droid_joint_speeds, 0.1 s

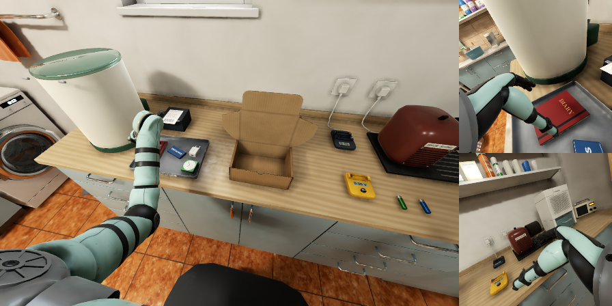R joints -48 32 49 122 126 -32 20, 246 -529 207, 81 51 -30, 57 -80 18, 81, tips 13 -10 103, 18 89 104, 3 90 105. L joints 34 12 23 91 3 -113 114, 528 480 91, 38 9 -92, 13 -99 -4, 81, tips 13 10 103, 18 -89 104, 3 -90 105. Torso joints 300. Base. Head 13 43. Camera 107 18 568, 66 16 -74, 22 -97 -2

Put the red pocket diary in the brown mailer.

[0.00, 0.00, 0.00, 0.00, 0.00, 0.00, 0.00, 0.00, 0.000, 0.000, 0.000, 0.000, 0.000, 0.000, 0.000, 0.000, 0.000, -0.07, 0.03, -0.06, -0.17, -0.05, 0.22, 0.06, 0.00, 0.000, 0.000, 0.000, 0.000, 0.000, 0.000, 0.000, 0.000, 0.000, 0.000, 0.000, 0.000, 0.00, 0.00, 0.00]
